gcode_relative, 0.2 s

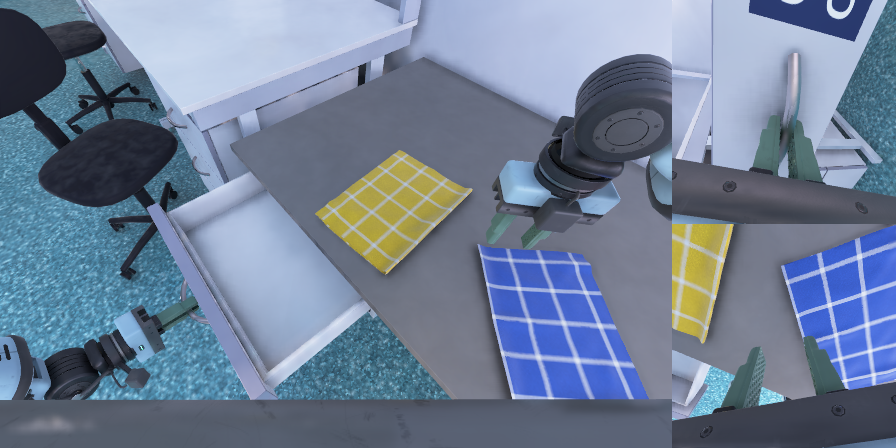R 436 -257 901, 0 0 -100, -17 -99 0, 40. L 423 303 659, 69 -68 -26, -17 20 -97, 10. Base. Head 0 54. Camera 198 -1 1266, 58 0 -81, 0 -100 0

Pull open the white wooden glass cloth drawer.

T2 G91 G1 X-2.6 Y4.5 Z0.0 A0.0 B0.0 C0.0 S0.4
